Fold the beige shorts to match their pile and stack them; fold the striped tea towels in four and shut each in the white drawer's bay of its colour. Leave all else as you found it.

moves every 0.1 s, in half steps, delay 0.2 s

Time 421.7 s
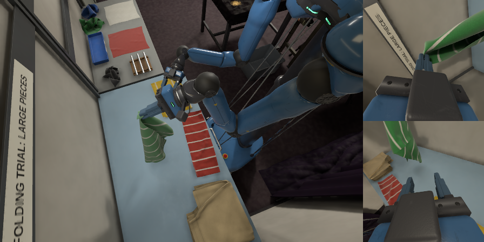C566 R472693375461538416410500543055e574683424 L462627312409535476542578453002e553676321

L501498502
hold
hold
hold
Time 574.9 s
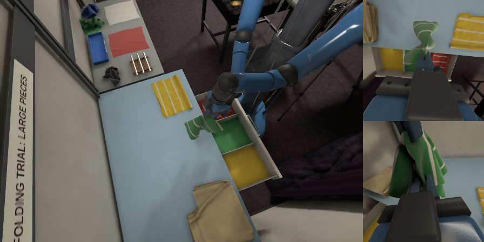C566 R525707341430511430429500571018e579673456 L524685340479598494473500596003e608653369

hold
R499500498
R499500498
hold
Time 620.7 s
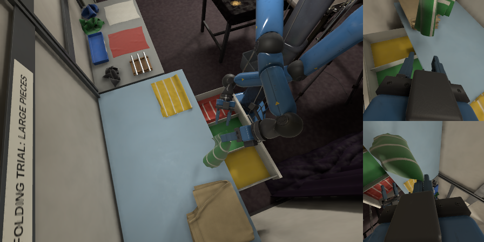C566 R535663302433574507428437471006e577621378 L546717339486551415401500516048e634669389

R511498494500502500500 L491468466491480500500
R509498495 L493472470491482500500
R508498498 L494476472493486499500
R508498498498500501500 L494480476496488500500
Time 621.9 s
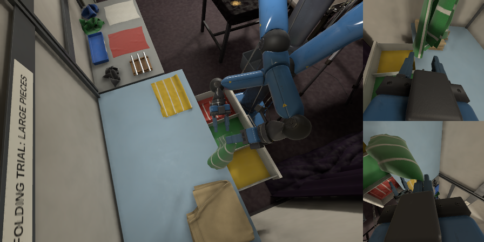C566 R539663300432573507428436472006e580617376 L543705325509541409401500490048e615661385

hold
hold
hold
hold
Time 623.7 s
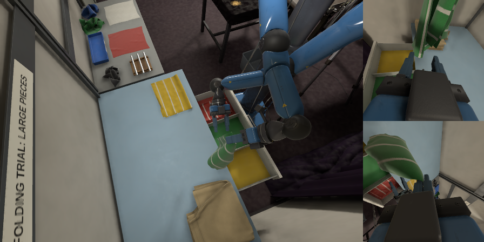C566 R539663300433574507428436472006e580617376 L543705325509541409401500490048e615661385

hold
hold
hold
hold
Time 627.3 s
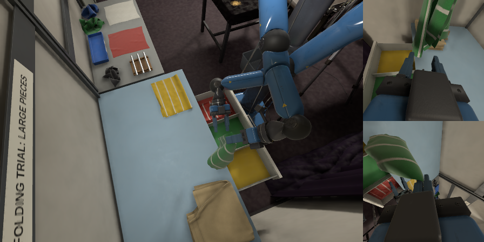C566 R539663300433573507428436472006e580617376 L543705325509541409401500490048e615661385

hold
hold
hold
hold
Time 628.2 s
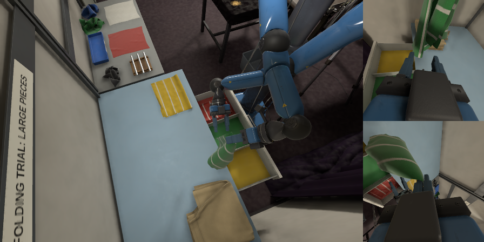C566 R539663300432573507428436472006e580617376 L543705325509541409401500490048e615661385

hold
hold
hold
hold
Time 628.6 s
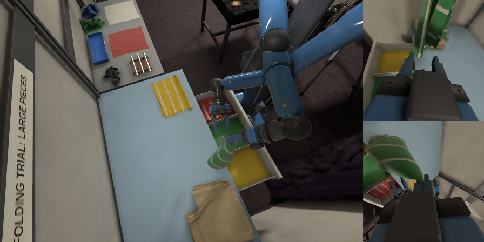C566 R539663300433573507428436472006e580617376 L543705325509541409401500490048e615661385

hold
hold
hold
hold
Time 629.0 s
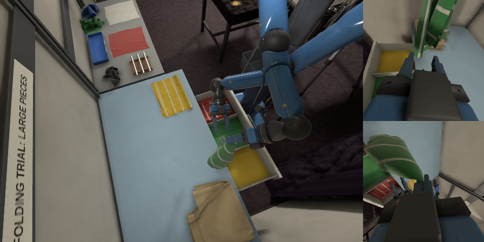C566 R539663300433574507428436472006e580617376 L543705325509541409401500490048e615661385

hold
L501502502500498500497
L502504499500494500500
L503506496497490499500
L503508494497488499500
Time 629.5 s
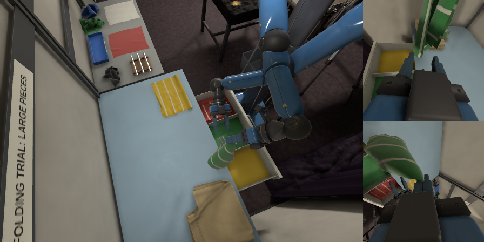C566 R539663300433574507428436472006e580617376 L543706325510541409401500489048e615661385

L504508491500486500500
L507508487500486500500
L506510485500488500500
L508510485500488500500
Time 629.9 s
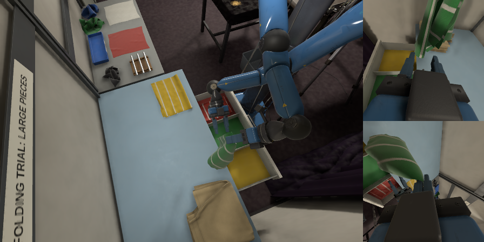C566 R539663300433573507428436472006e580617376 L544707324518539410402500480045e608657384

L508510482500490500500
L509512479500494500500
L509512475500496500500
L510512472500496500500
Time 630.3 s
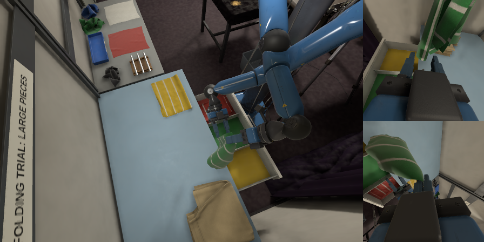C566 R539663300433573507428436472006e580617376 L546710320526539412404500472045e602651381

L508512473500496500500
L507510476
L507506483500498500500
L504504491
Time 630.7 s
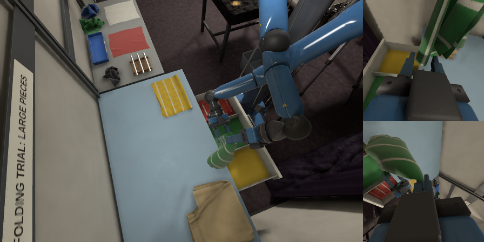C566 R539663300433573507428436472006e580617376 L548713314529539412405500469045e597646377

L500500496
hold
hold
L500500500500500500491
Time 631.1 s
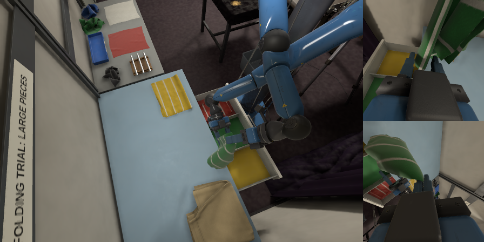C566 R539663300433574507428436472006e580617376 L549714311530539413405500468045e594643375

hold
L500498500
hold
hold
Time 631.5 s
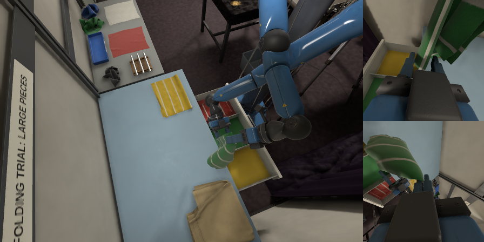C566 R539663300433574507428436472006e580617376 L549714311530539413405500468045e594642375

hold
L501500502500500500490
L501500502500500500490
hold
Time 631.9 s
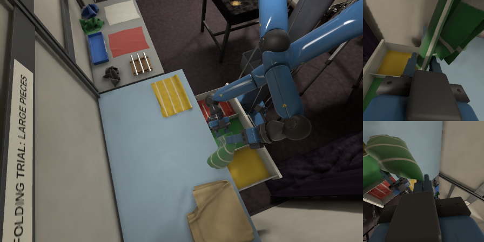C566 R539663300433573507428436472006e580617376 L549714311530539413405500468036e594643375

hold
L500498500500500500493
hold
hold
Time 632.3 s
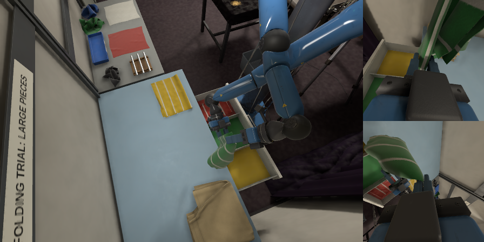C566 R539663300433573507428436472006e580617376 L549714311530539413405500468026e594643375

hold
L500500500500500500493
hold
hold
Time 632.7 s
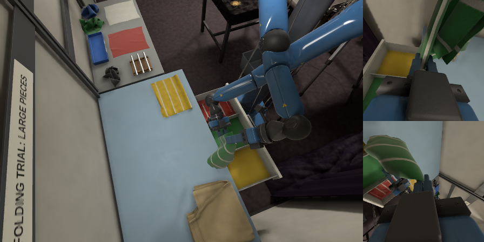C566 R539663300433573507428436472006e580617376 L549714311530539413405500468019e594643375

hold
hold
hold
hold
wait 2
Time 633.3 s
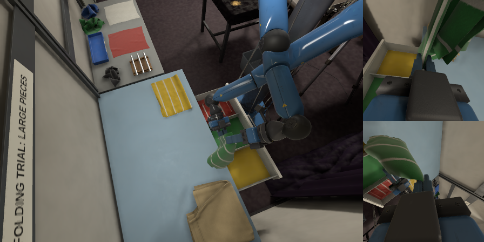C566 R539663300433574507428436472006e580617376 L549714311530539413405500468012e594643375

hold
hold
hold
hold
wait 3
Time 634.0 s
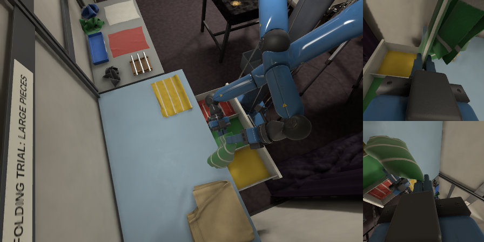C566 R539663300432573507428436472006e580617376 L549714311530539413405500468012e594643375

hold
hold
hold
hold
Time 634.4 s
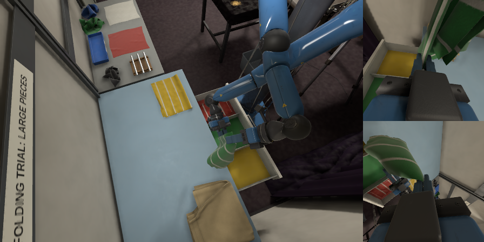C566 R539663300433574507428437472006e579616376 L549714311530539413405500468012e594643375

hold
hold
hold
hold
hold
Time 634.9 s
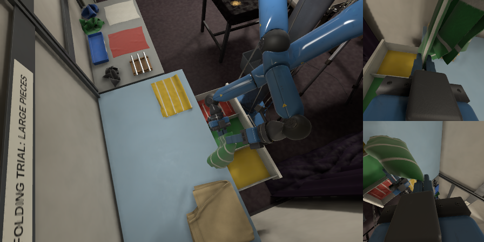C566 R539663300432573507428436472006e580617376 L549714311530539413405500468012e594643375

hold
hold
hold
hold
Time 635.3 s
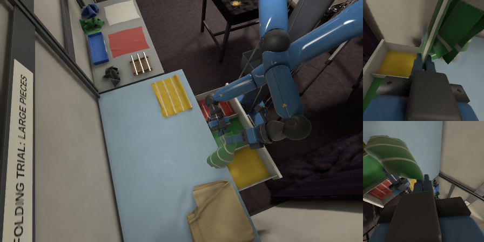C566 R539663300433573507428436472006e580617376 L549714311530539413405500468012e594643375

hold
hold
hold
hold
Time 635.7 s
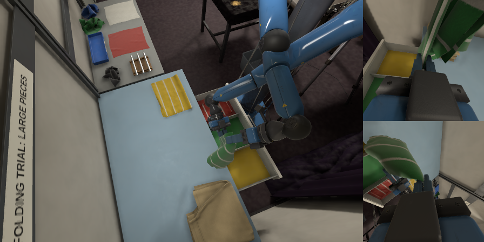C566 R539663300433574507428436472006e580617376 L549714311530539413405500468012e594643375

hold
hold
hold
hold
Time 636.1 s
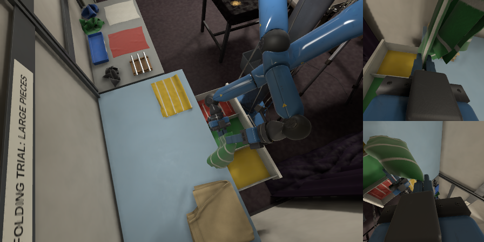C566 R539663300433574507428436472006e580617376 L549714311530539413405500468012e594643375

hold
hold
hold
hold
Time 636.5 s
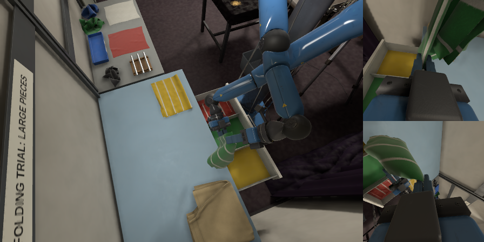C566 R539663300433573507428436472006e580617376 L549714311530539413405500468012e594643375

hold
hold
hold
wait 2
L501500502500500500494
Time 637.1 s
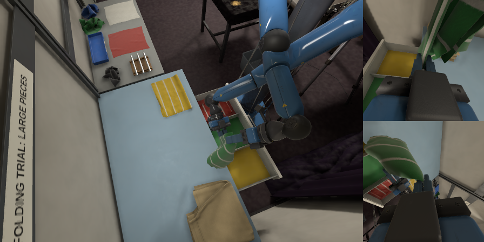C566 R539663300433574507428436472006e580617376 L549714311530539413405500468012e594643375

L501500502500500500494
L500498500500500500494
L500498500
L500500500500500500495
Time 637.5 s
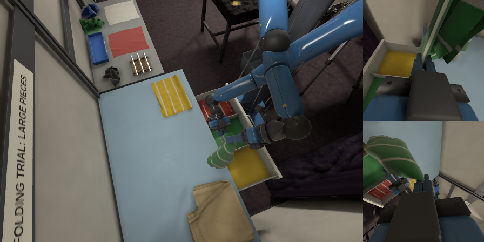C566 R539663300433573507428436472006e580617376 L549714311530539413405500468011e594643375

L501500502500500500495
L500498500500500500495
hold
hold
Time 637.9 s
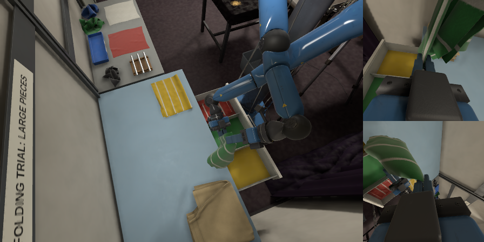C566 R539663300433573507428436472006e580617376 L549714311530539413405500468010e594642375

hold
L501500502500500500510
L501500502500500500503
L500500500500500500495
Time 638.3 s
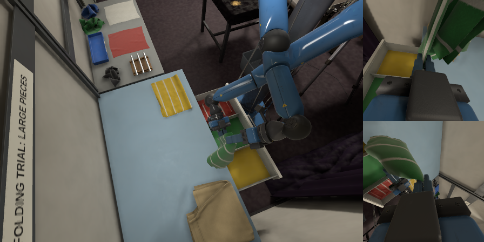C566 R539663300433574507428436472006e580617376 L549714311530539413405500468010e594643375

L500498500500500500495
L500498500500500500495
hold
hold
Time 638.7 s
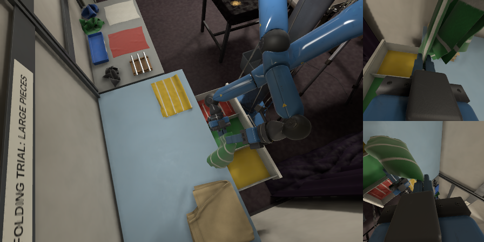C566 R539663300433574507428436472006e580617376 L549714311530539413405500468010e594643375

hold
hold
hold
hold
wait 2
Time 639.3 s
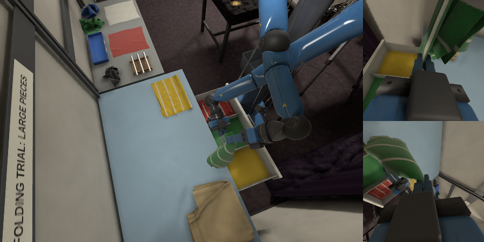C566 R539663300433574507428436472006e580617376 L549714311530539413405500468010e594643375

hold
hold
R501500502
R499500503 L499500503501504502500
R497498506 L500500504503506501500
